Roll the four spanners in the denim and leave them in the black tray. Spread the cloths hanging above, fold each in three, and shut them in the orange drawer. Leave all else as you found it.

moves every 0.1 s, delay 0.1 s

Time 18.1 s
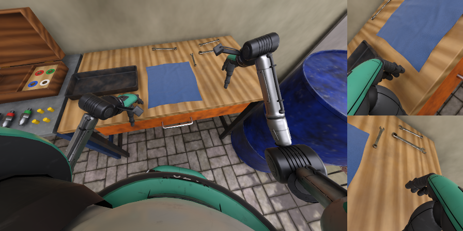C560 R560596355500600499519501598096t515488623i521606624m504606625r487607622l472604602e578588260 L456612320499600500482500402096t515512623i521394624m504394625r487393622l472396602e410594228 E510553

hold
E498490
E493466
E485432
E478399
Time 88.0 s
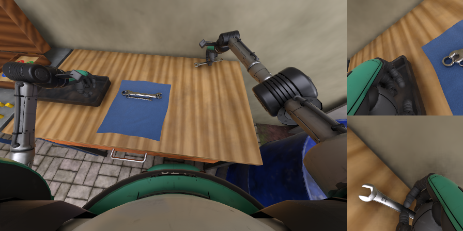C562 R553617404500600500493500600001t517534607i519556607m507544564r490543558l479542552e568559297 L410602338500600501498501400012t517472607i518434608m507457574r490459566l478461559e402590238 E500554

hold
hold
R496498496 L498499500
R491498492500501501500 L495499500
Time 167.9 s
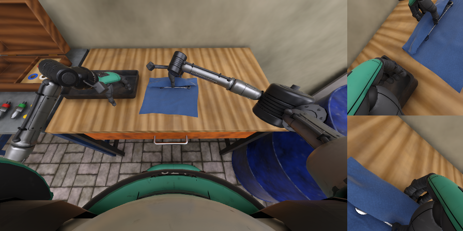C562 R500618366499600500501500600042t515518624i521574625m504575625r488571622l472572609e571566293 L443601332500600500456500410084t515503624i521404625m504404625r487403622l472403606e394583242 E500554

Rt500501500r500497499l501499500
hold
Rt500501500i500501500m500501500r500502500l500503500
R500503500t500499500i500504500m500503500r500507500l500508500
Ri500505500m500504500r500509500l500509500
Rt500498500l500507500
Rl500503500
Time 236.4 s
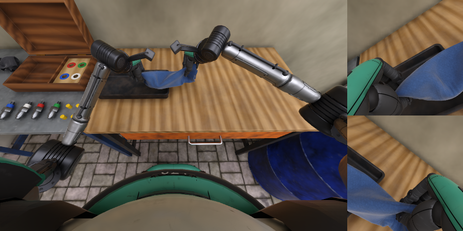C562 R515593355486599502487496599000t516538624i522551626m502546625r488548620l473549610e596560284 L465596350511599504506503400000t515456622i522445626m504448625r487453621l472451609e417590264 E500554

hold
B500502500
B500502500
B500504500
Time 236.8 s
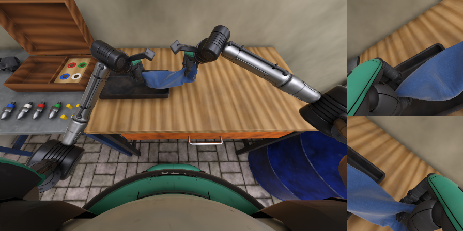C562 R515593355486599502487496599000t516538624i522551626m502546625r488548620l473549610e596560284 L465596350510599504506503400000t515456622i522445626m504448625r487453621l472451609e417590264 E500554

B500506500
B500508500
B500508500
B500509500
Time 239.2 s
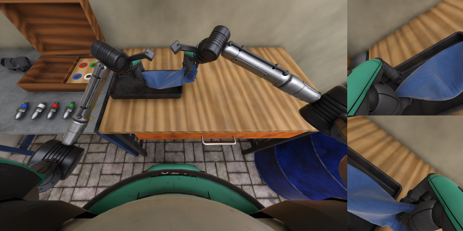C562 R515593355486599502487496599000t516538624i522551626m502546625r488548620l473549610e596560284 L465596350510599504506503400000t515456622i522445626m504448625r487453621l472451609e417590264 E500554

B500510500
B500510500
B500511500
B500511500
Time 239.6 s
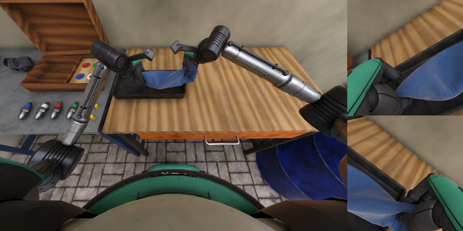C562 R515593355486599502487496599000t516538624i522551626m502546625r488548620l473549610e596560284 L465596350510599504506503400000t515456622i522445626m504448625r487453621l472451609e417590264 E500554

B500510500
B500509500
B500509500
B500508500
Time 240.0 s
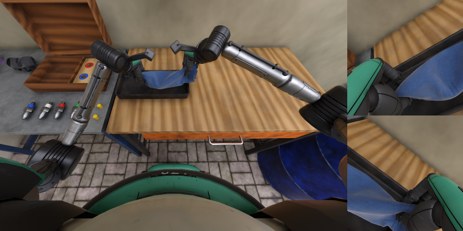C562 R515593355486599502487496599000t516538624i522551626m502546625r488548620l473549610e596560284 L465596350511599504506503400000t515456622i522445626m504448625r487453621l472451609e417590264 E500554

B500507500
B500506500
hold
B500502500
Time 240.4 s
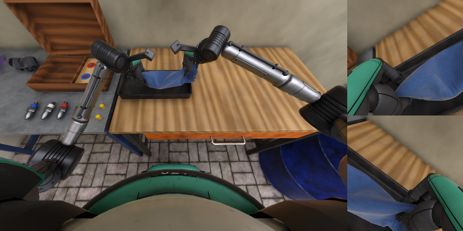C562 R515593355486599502487496599000t516538624i522551626m502546625r488548620l473549610e596560284 L465596350511599504506503400000t515456622i522445626m504448625r487453621l472451609e417590264 E500554

hold
B500502500
B500503500
B500504500
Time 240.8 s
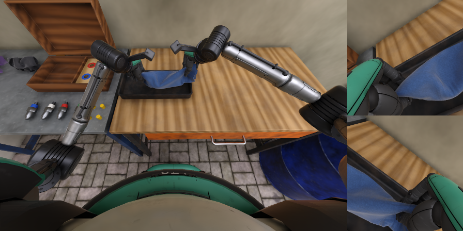C562 R515593355486599502487496599000t516538624i522551626m502546625r488548620l473549610e596560284 L465596350510599504506503400000t515456622i522445626m504448625r487453621l472451609e416590264 E500554

B500506500
B500507500
B500508500
B500509500
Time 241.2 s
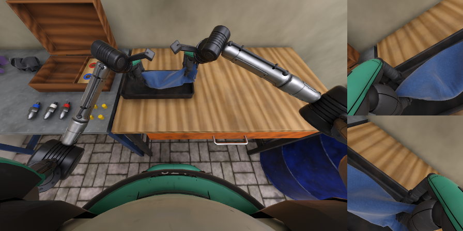C562 R515593355486599502487496599000t516538624i522551626m502546625r488548620l473549610e596560284 L465596350510599504506503400000t515456622i522445626m504448625r487453621l472451609e417590264 E500554

B500510500
B500511500
B500511500
B500511500
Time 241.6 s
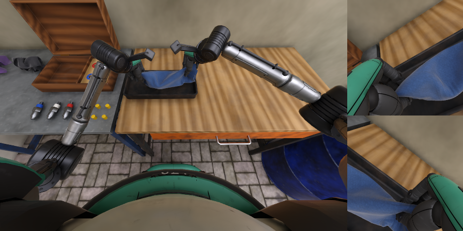C562 R515593355486599502487496599000t516538624i522551626m502546625r488548620l473549610e596560284 L465596350510599504506503400000t515456622i522445626m504448625r487453621l472451609e417590264 E500554

B500510500
B500510500
B500509500
B500508500
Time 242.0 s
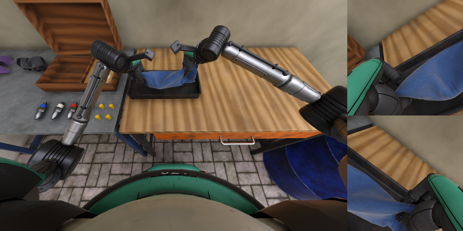C562 R515593355486599502487496599000t516538624i522551626m502546625r488548620l473549610e596560284 L465596350510599504506503400000t515456622i522445626m504448625r487453621l472451609e417590264 E500554

B500506500
B500505500
B500504500
hold
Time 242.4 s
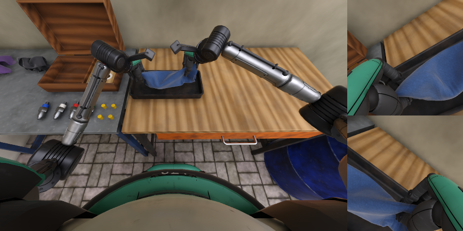C562 R515593355486599502487496599000t516538624i522551626m502546625r488548620l473549610e596560284 L465596350511599504506503400000t515456622i522445626m504448625r487453621l472451609e417590264 E500554

hold
hold
hold
hold
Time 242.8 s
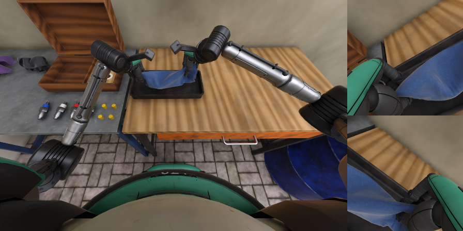C562 R515593355486599502487496599000t516538624i522551626m502546625r488548620l473549610e596560284 L465596350510599504506503400000t515456622i522445626m504448625r487453621l472451609e417590264 E500554

hold
R500501499 L500501499
R500503499 L500503499
R501505499 L500505500
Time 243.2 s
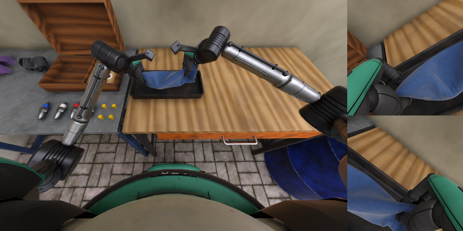C562 R515593355486599502487496599000t516538624i522551626m502546625r488548620l473549610e596560284 L465596350511599504506503400000t515456622i522445626m504448625r487453621l472451609e417590264 E500554

R501506500 L500506500
R501508500 L501507500
R501508499 L501508500
R501508499 L501508500
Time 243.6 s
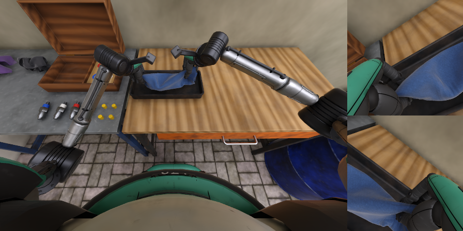C562 R515596355486599502487496599000t516538624i522551626m502546625r488548620l473549610e596561283 L466599350510599504506503400000t515456622i522445626m504448625r487453621l472451609e417591263 E500554

R501508499 L500507500
R500507500 L500506500
R500506500 L500506501
R500506501 L500506502
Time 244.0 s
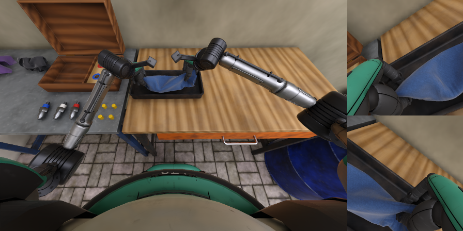C562 R515600355486599502487496599000t516538624i522551626m502546625r488548620l473549610e596562282 L466603351510599504506503400000t515456622i522445626m504448625r487453621l472451609e417592261 E500554

R500507502 L500505503
R500506504 L500505505
R500505506 L500504507
R501505507 L500504508
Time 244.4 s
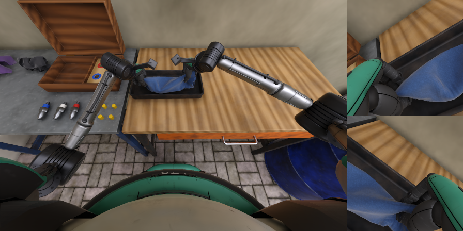C562 R515603356486599502487496599000t516538624i522551626m502546625r488548620l473549610e595564282 L466605353510599504506503400000t515456622i522445626m504448625r487453621l472451609e417592261 E500554

R500505507 L500504509
R500505508 L500504509
R500504508 L500503509t502486495i498514495m500504498
R500504508 L500503508t502489496i498512495
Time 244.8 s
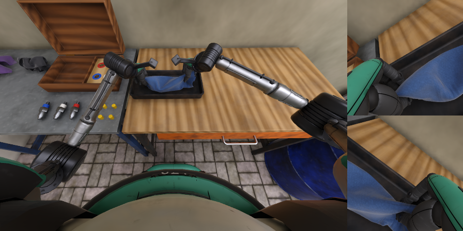C562 R515606359486599502487496599000t516538624i522551626m502546625r488548620l473549610e594564283 L466607356510599504506503400000t515456622i522445626m504448625r487453621l472451609e418592263 E500554

R500503507 L500503508
R500503507 L500503508
R500502507 L500502508m501503499
R500503508 L500502508
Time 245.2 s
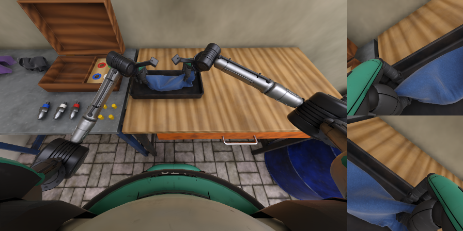C562 R515608363486599502487496599000t516538624i522551626m502546625r488548620l473549610e592565284 L466609360511599504506503400000t515456622i522444626m504449624r487453621l472451609e420591265 E500554

R500503508 L500502508
R500503508 L500503508
R500502508 L500503508
R500503507 L500503508
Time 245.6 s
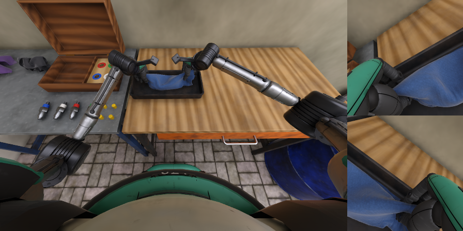C562 R515609366486599502487496599000t516538624i522551626m502546625r488548620l473549610e590565285 L466610364511599504506503400000t515456623i522444626m504449625r487453621l472451609e421590267 E500554

R501504507 L500503507
R500504506 L500504506
R500504505 L500504505
R500503504 L500504504
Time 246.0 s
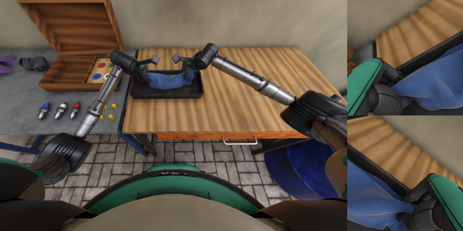C562 R515611369486599502487496599000t516538624i522551626m502546625r488548620l473549610e588565286 L466612367511599504506503400000t515456623i522444626m504449625r487453621l472451609e422590269 E500554

R500503503 L500502503
L500501502
R500500500
hold
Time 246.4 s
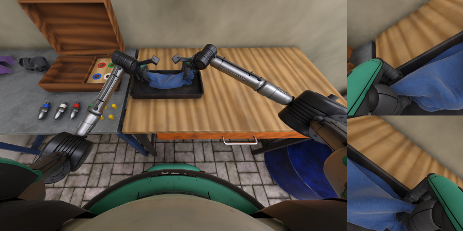C562 R515612370486599502487496599000t516538624i522551626m502546625r488548620l473549610e587566286 L466613368511599504506503400000t515456623i522444626m504449625r487453621l472451609e423590269 E500554

hold
R500497501 L500497500
R500495502 L500495501
R500493503e501494503 L500493502
R500492503 L500493503
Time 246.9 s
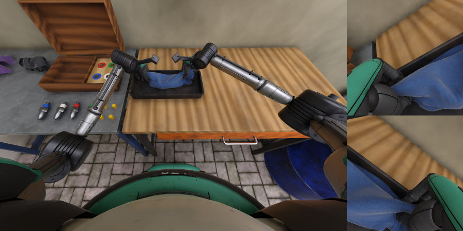C562 R515611371486599502487496599000t516538624i522551626m502546625r488548620l473549610e587565286 L466612368511599504506503400000t515456623i522444626m504449625r487453621l472451609e423589270 E500554

R500493504 L500494504
R500495504 L500495505
R500496506 L500497506
R500498507 L500499508501500501500
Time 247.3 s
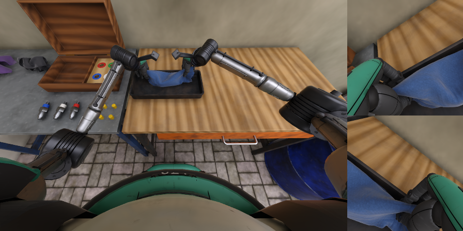C562 R515609372486599502487496599000t516538624i522551626m502546625r488548620l473549610e587564287 L466609370511599504506503400000t515456623i522444626m504449625r487453621l472451609e423588271 E500554

R500501507 L500502508
R500503506 L500503506
R500504502 L500505502
R500505497 L500506497
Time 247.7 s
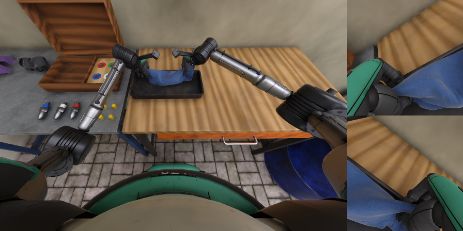C562 R515610375486599502487496599000t516538624i522551626m502546625r488548620l473549610e585563289 L466610373510599504506504400000t515456623i522444626m504449625r487453621l472451609e424588273 E500554

R500505494 L500505494
R500503493 L500502493
R500501492 L500501493
R500501491 L499500492
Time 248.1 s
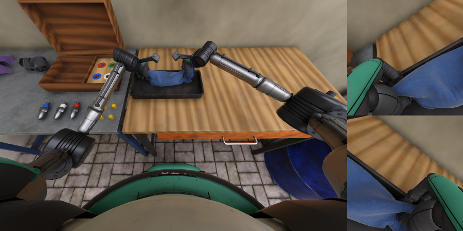C562 R515612373486599502487496599000t516538624i522551626m502546625r488548620l473549610e586564288 L466612371510599505506504400000t515456623i522444626m504449625r487453621l472451609e424589272 E500554

R500500491 L500499491
R500500491 L500499490
R500500491 L500499491
R500500491 L500499491499500500500
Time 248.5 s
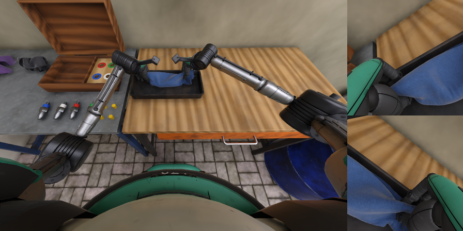C562 R515612369486599502487496599000t516538624i522551626m502546625r488548620l473549610e588565286 L466612367510599505506504400000t515456623i522444626m504449625r487453621l472451609e423590269 E500554

R500500492499500500500 L500500492498500500500
R500501492497500500500 L500500492497500499500
R500502492496500499500 L500501493496500499500
R500503492495500499500 L500502493496500500500
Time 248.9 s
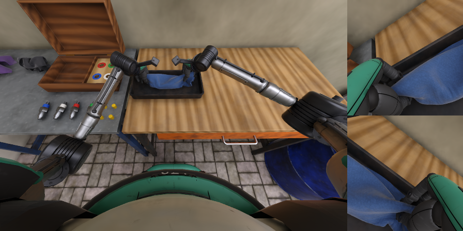C562 R515612366486599500487498599000t516538624i522551626m502546625r488548620l473549610e589566285 L466612364511599502506501400000t515456623i522444626m504449625r487453621l472451609e422591267 E500554

R499503493495500499500 L500503493496500500500
R500504493495500499500 L500503493496500500500
R500504493496500500500 L499503493496500500500
R500505493497500500500 L500504493497500500500
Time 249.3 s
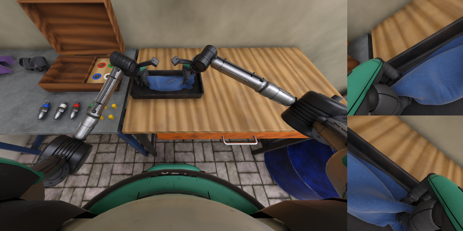C562 R515614363487599494487505599000t516538624i522551626m502546625r488548620l473549610e589565285 L466614361510599496506495400000t515456623i522444626m504449625r487453621l472451609e422591267 E500554

R500506494 L500504494
R500508494 L500505495
R500509495 L500505496
R500509496 L500504497
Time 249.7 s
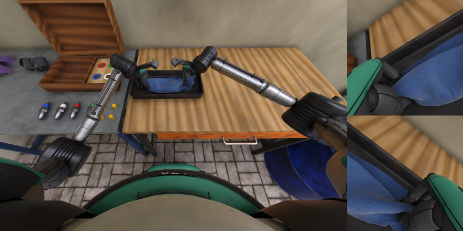C562 R515614361487599492487506599000t516538624i522551626m502546625r488548620l473549610e589566285 L465615359510599494506494400000t515456623i522444626m504449625r487453621l472451609e421591266 E500554

R501509497
Lt502486495i498514495m500504498
Lt503483493i498516494m500505498
Lt503480491i498518493m500506497
Lt504477488i498520491m500507496
Lt504474486i497522490m501507496
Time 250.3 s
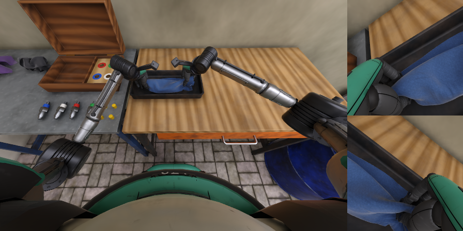C561 R515614361487599492487506599000t516538624i522551626m502546625r488548620l473549610e590566285 L465616358510599494506494400000t515456623i523444627m504449625r487453621l472451609e421592265 E500554

Lt505473485i498523490m501507496
hold
hold
Rt503532485
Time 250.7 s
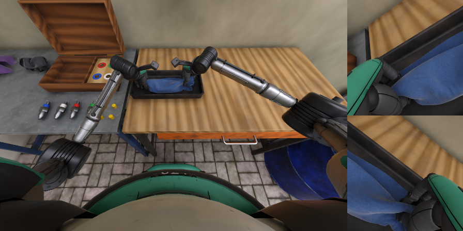C561 R515614361487599492487506599000t516538624i522551626m502546625r488548620l473549610e590566285 L465616358510599494506494400000t513455622i520443627m504450624r487453621l472451609e421592265 E500554

R501505499t502526489i497484493m502496497r500504501l498504501 L501500501t505480490i500518493m501502499r500495502l499496501
R501501499t500503498i499505500m501514501r499515503l496517503 Lt502504500i501497499m500487502r498481503l496483503
R501500501t499478501i500528501m500535503r498531503l499533501 L500499502t501531503i501480500m500469502r498467501l499472502
R500500503t499467501i500534500m500535500r500531501l501531499 L500499502t501533503i499476499m500464502r500471499l500470499
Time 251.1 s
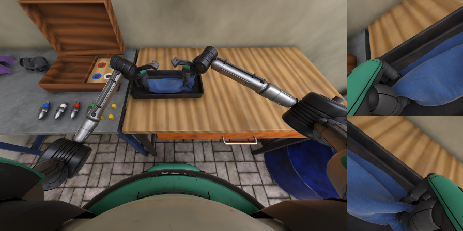C562 R515614360487599491487507599000t516539624i522553626m503550625r488554621l470555611e590566285 L466616358510599494506493400000t514455622i521443627m504448624r487446623l470445611e421592265 E500554

R500500504t499465500i499524499m501523498 L500499503t501532500m500477499r502484498l503479497
R500500504t500475498i499511498m501510498r501510499l502509498 Lt500515499i500487499m500491499r502490498l501488497
R500499504t500494499r500504499 L500500503m500497499l502494499
R500499503t500503501 L500500503m500499500
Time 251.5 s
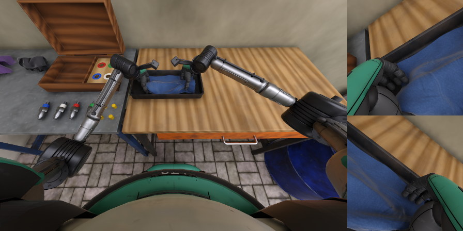C562 R515614361487599491487507599066t515503624i521584626m504585625r488585622l472586610e589566285 L466615359510599494506493400061t515492624i521418626m504414625r487417622l471414610e421591266 E500554

R500500503t500506501l500501499 Lr500499500
R500500504t500505500e499496503 L500500502m500501500
R500500504t500504500 L500500502t500499500
R500499504l500502499 L500500503
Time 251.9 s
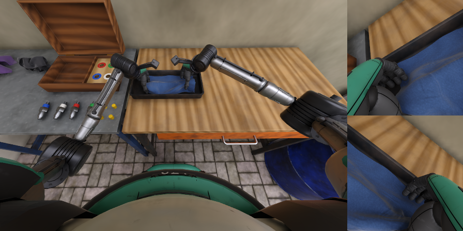C562 R515614363487599492487507599066t515506624i521586625m504587626r487587621l473586610e588565286 L466616360510599494506493400065t515494624i521414626m504413625r487413621l473411609e422591267 E500554

R500499503l500502499 L500499502
R500498503t500502500 L500498502
R500498504l500502499 L500498502
R500498504t499502500 L500498503
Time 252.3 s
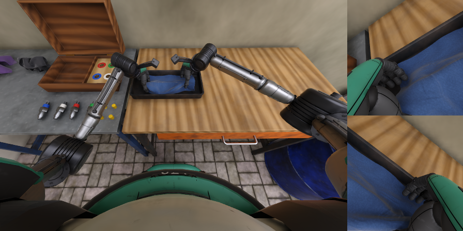C562 R515614364487599491487507599064t515507624i521586625m504587626r487587621l474584611e588564287 L466615361510599494506493400064t515493624i521414626m504414625r487413621l473411609e422591267 E500554

R501497503l499502499 L500496503
R500494502 L500494502
R500490501t500501500 L500489501
R500486500t500499500l499504499 L500485500
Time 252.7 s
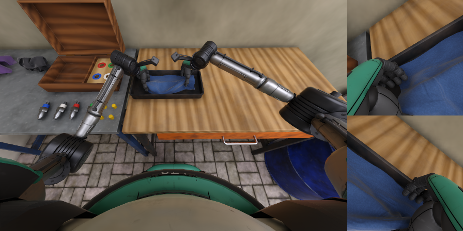C562 R515612365487599492487507599063t515508624i521586625m504587626r487587621l474582611e587564287 L466614362510599494506493400064t515493624i521414626m504414625r487413621l473411609e423590269 E500554

R502482500 L498480500
R503480500 L497477500
R505479500 L496475500
R505479500 L495475500e495492509
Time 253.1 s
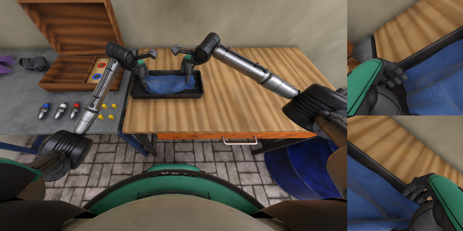C562 R516606366487599492487507599064t515508624i521586625m504587626r487587621l473584611e588562288 L465606362510599494506494400064t515493624i521414626m504414625r487413621l473411609e422588271 E500554

R504483500 L495479500
R503488500 L495486500
R502494500 L497493500
L499497500
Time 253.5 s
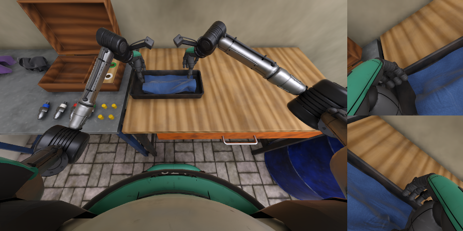C562 R518599366487599492487507599064t515508624i521586625m504587626r487587621l473584611e590559288 L463598362510599494506494400064t515493624i521414626m504414625r487413621l473411609e421586274 E500554

hold
hold
R505499500500497501500
R510499502500494502500
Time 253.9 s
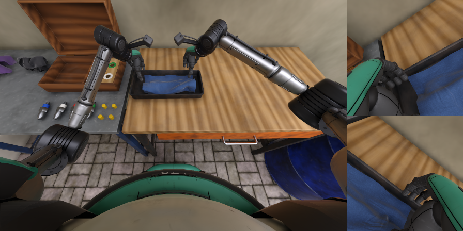C562 R518598366487599492487507599064t515508624i521586625m504587626r487587621l473584611e590559288 L463597362510599494506493400064t515493624i521414626m504414625r487413621l473411609e421586274 E500554

R515500504500490503500
R518501504500488504500
R521500505501486504500
R522500505501484505500
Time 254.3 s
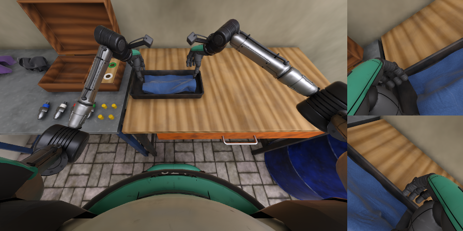C562 R524598367484598489472506596064t515508624i521586625m504587626r487587621l473584611e594559286 L463597362510599494506493400064t515493624i521414626m504414625r487413621l473411609e421586274 E500554

R521499505501484505500
R521500505501484505500
R518500505502484504500
R517501504504484504500
